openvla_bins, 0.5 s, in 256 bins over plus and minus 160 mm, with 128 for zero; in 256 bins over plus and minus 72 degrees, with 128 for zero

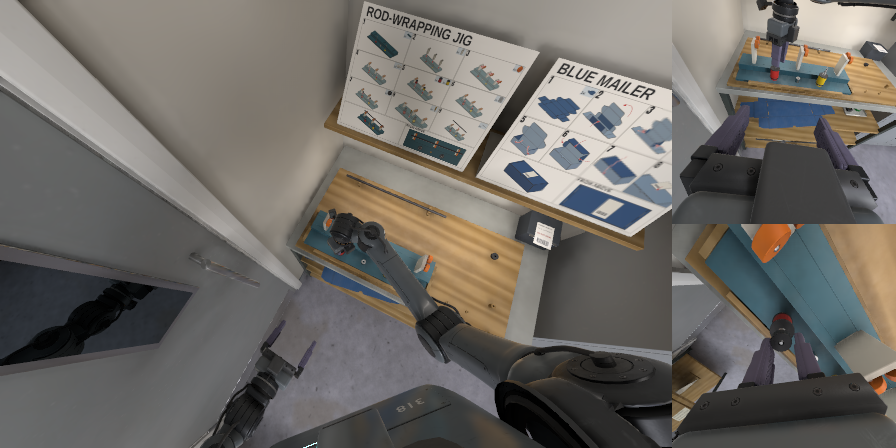R 24 87 878, 0 36 93, 83 -52 20, 30. L -111 320 687, 47 -57 67, 86 48 -18, 94. Base. Camera 957, 0 -36 -93

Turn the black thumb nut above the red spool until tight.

116 126 129 128 128 128 81 128 128 128 128 128 128 255 128 128 128
